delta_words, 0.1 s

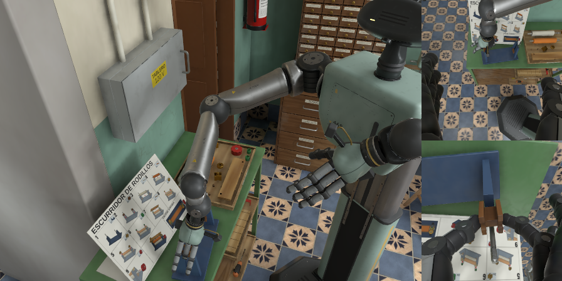R -114 1025 677, -21 98 0, -21 -5 -98, 22, tips 0 -21 144, 23 78 145, 0 19 146, -23 83 143. L 204 574 571, -67 68 31, 43 2 90, 126, tips 0 76 145, 23 -74 147, 0 -74 147, -23 -74 147. Base. Camera 1195, -2 63 77, 100 3 0

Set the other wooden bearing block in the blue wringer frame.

R left 6 down 2 away 2 tipnear 1 close 14t500511497i500500500m500484494r500505496 L right 0 tipaway 0 B500500500
